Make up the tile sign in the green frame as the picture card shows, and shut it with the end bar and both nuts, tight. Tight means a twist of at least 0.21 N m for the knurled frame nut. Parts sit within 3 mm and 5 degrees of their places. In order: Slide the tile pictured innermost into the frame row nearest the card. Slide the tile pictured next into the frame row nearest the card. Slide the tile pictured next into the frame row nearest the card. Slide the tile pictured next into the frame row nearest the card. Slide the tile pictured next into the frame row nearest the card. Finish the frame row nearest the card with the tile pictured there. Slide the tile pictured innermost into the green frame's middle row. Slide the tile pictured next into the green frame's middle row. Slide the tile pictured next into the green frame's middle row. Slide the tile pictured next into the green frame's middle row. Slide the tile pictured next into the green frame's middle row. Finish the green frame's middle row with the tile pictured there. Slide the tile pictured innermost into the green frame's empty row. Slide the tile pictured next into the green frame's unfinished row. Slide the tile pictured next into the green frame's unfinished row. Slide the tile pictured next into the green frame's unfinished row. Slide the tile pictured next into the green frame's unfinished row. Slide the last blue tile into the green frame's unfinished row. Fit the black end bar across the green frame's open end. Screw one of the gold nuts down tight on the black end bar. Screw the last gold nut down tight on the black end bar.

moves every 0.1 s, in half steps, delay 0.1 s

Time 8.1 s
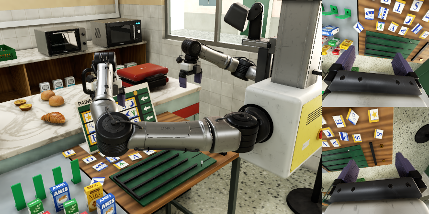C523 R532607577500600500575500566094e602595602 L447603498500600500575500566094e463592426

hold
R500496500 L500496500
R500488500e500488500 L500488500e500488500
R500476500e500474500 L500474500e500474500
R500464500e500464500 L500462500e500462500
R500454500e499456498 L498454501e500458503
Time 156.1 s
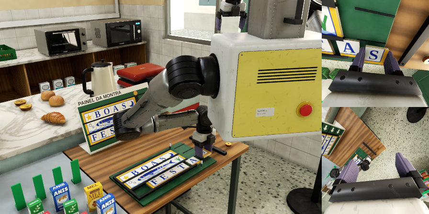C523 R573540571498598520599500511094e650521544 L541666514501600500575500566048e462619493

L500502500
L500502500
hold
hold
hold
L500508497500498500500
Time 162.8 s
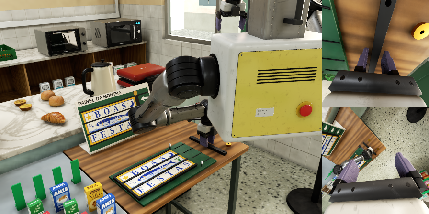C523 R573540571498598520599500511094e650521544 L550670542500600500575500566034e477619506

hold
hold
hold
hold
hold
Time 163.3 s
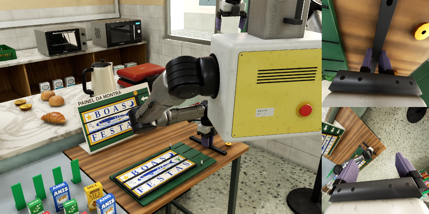C523 R573540571498598520599500511094e650521544 L550670542500600500575500566019e477619506

hold
L499474498e494486509
L495446493
L477434482
L456440462
L437462442
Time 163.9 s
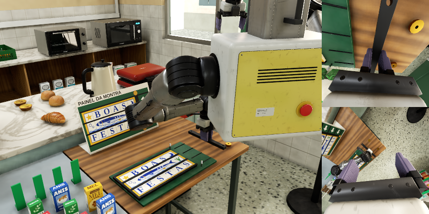C523 R574539571498598520599500511094e650521544 L545658538500600500575500566019e470615506

L426484430
L422498428
L423500429e421478436
L433500440e431474443
L447500452
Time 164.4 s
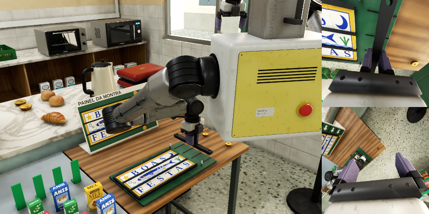C523 R573540571497598520599500511094e650521544 L526656519500600500575500566019e450610490

L468502469
L483504483
L494508495
L497512500
hold
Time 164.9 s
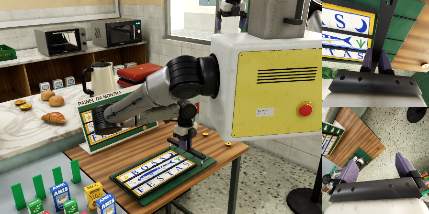C523 R573539571498598520599500511094e650521544 L521658515500600500575500566019e445608485

L500502500
hold
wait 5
L501504502500498500500
L501508502
L500508500
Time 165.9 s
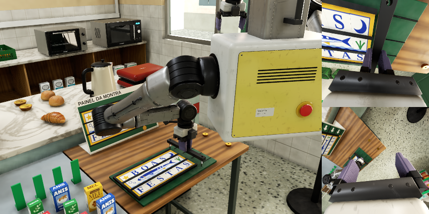C523 R573540571498598520599500511094e650521544 L521660515500600500575500567019e446609484

L500508500
L500508500
L500506500
L500504500
hold
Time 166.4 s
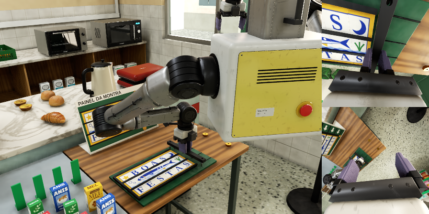C523 R573540571498598520599500511094e650521544 L521662515500600500575500566019e446610484

hold
hold
L500508500
L500516500
L502520499
L500520500
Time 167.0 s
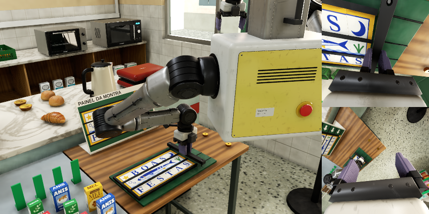C523 R573540571498598520599500511094e650521544 L521665515500600500575500567019e446611483

L500516500
L500510500500500500515
L500504500500500500510
L500502500
hold
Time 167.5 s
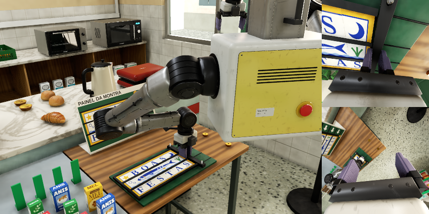C523 R573539571498598520599500511094e650521544 L521667515500600500575500566029e447612483

hold
hold
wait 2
L501480502
L503462508500496500513
L517468532500482500500
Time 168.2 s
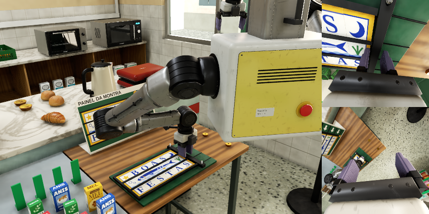C523 R573540571498598520599500511094e650521544 L522662516500600500573500569029e447611484

L534486559500466500500e538514544
L553496585500450500500e560524558
L560498602500440500500e577528561
L564498609500436500500e587528561
L564500609502436499500e591522560
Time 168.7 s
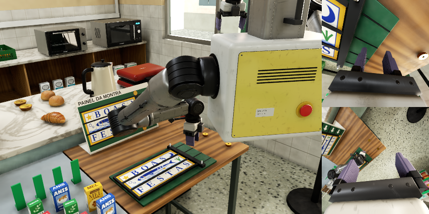C523 R573539571498598520599500511094e650521544 L536661541500600499531501595042e463617498

L564500609503438500500
L562502606501438502500
L554512591500446500500
L542522573503458500500
L525522546503472500500
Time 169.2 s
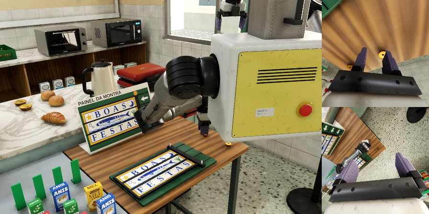C523 R574539571498598520599500511094e650521544 L549664563500600499487501599042e487620510

L513518525503484500500
L504512509
L501508502
hold
hold
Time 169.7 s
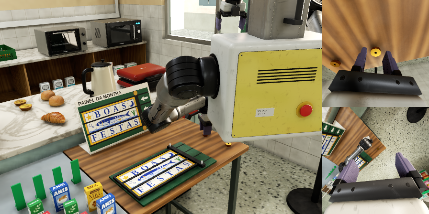C523 R573540571498598520599500511094e650521544 L551666566500600500480500598042e490620511

hold
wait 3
L501512502
L502524503
L504526502
L501518502500500500475
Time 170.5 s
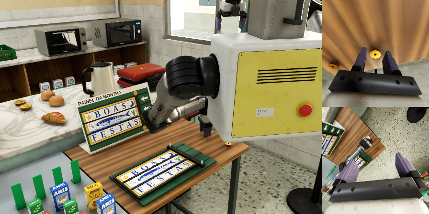C523 R573540571498598520599500511094e650521544 L551670567500600500480500598042e492621511

L500510500
L500506500e497496502
hold
hold
hold
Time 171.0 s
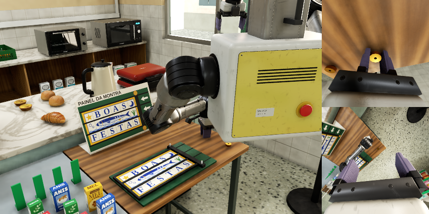C523 R573540571498598520599500511094e650521544 L551672567500600500480500598026e492621511

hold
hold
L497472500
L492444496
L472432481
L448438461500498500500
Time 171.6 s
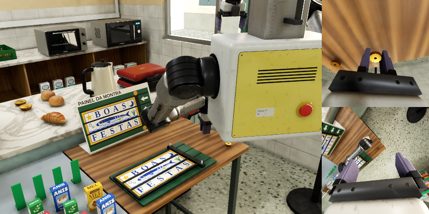C523 R574539571498598520599500511094e650521544 L549662565500600501480499598026e487619511

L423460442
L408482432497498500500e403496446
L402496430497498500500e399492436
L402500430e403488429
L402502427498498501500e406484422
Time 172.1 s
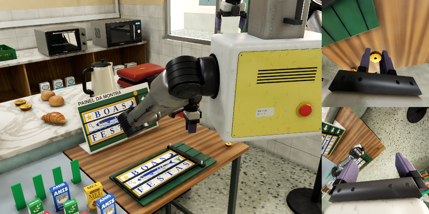C523 R573539571497598520599500511094e650521544 L526657548500600500478500598026e463618496

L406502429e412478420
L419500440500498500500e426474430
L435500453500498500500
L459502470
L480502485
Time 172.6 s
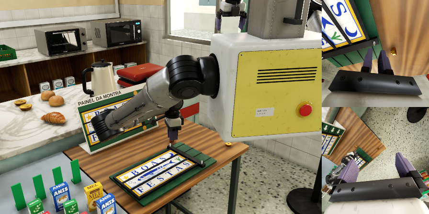C523 R573540571497598520599500511094e650521544 L506657533500600500477500597017e445612479

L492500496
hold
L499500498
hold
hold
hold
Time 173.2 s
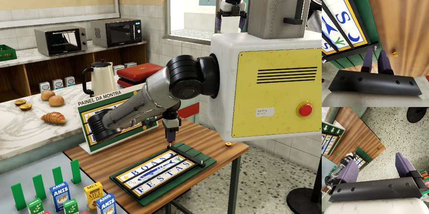C523 R573540571498598520599500511094e650521544 L505657533500600500477500597017e444611478

L501496502499500498500
L501492504501504494529
L503494515504518485500
L506498525503532473500
L509498533502542462500
L509498538501548456500
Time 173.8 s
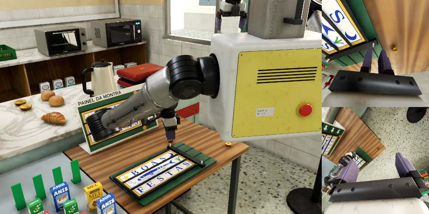C523 R573540571498598520599500511094e650521544 L506656536514599500493501600028e443609478

L508498539497552453500
L509496538491552453500
L508498536487552453500
L507504531485552457500
L507518527483546465500
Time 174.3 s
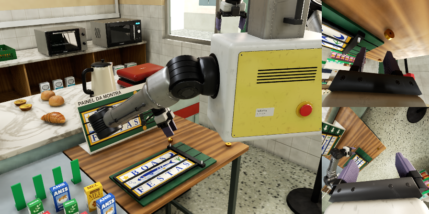C523 R573540571498598520599500511094e650521544 L508656547552581474544500590046e448611486

L505532521486536473500
L502532513490522482500
L499522506494512492500
hold
L500504500500502500500
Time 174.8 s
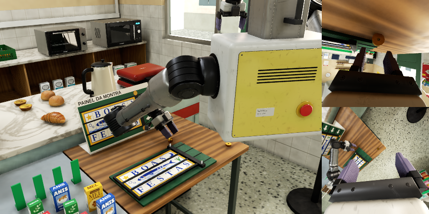C523 R573539571498598520599500511094e650521544 L509662550557570458560500580046e457614494

hold
hold
L500516500
L500532500
L500532500
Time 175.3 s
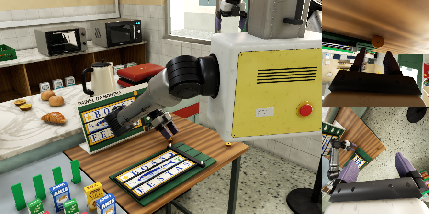C523 R573539571498598520599500511094e650521544 L509664550556571457561500580046e458615494

L500522500500500500471
L500512500
hold
L500502500
hold
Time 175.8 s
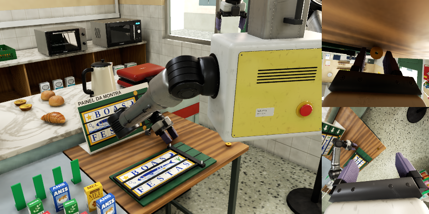C523 R573540571498598520599500511094e650521544 L509668550556571457561500580036e459616494

hold
hold
hold
hold
L498492501506500508490
L498488501512500516500
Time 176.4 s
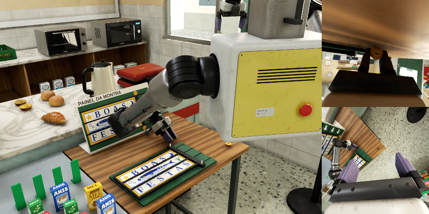C523 R574540571498598520599500511094e650521544 L509668550555572458561500580025e459616494

L497492502521500527500
L498500504528500536500
L496504505532500541500
L496504505533500543500
L495504506533500543500
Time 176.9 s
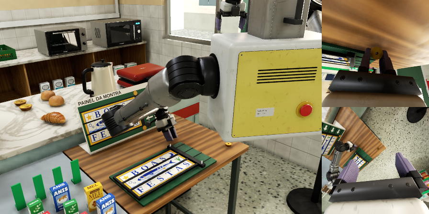C523 R573540571498598520599500511094e650521544 L508668551527594479560500580025e453612492

L495504506534500542500
L495506506534500542500
L496506505532500541500
L498504504525500532500
L498504501517500520500e505498507
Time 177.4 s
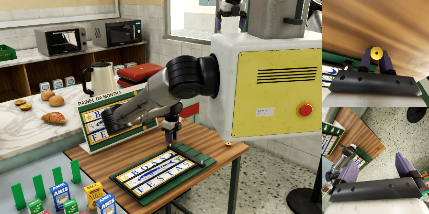C523 R574540571498598520599500511094e650521544 L507669553491599507560500580025e454612492

L497508500508500511500
L498512501
L500512500
L500508500500500500521
hold
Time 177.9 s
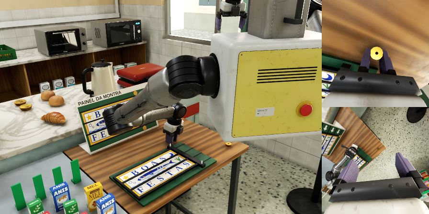C523 R573540571498598520599500511094e650521544 L507671553486598511560500580025e454613493

hold
hold
hold
hold
hold
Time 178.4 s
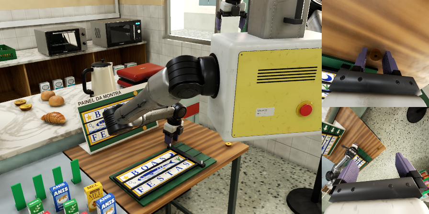C523 R573540571498598520599500511094e650521544 L507671553486598511560500580046e454613493

hold
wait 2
L500488500
L500476500
L500466500
L500464500
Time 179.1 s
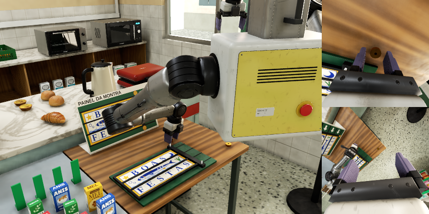C523 R573540571498598520599500511094e650521544 L507667553486598511560500580046e453611493

L500474500
hold
L500500500
hold
hold
L500496500499500498500
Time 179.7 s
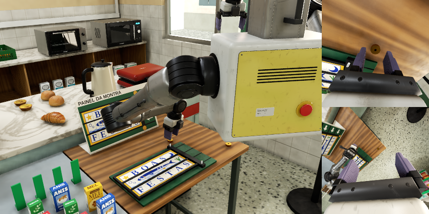C523 R573540571498598520599500511094e650521544 L507664553486598511560500580046e453610493

L500494500498496497496
L497494502494484492500
L495500503491474487500
L495508506488470484500
L496514505490472482500
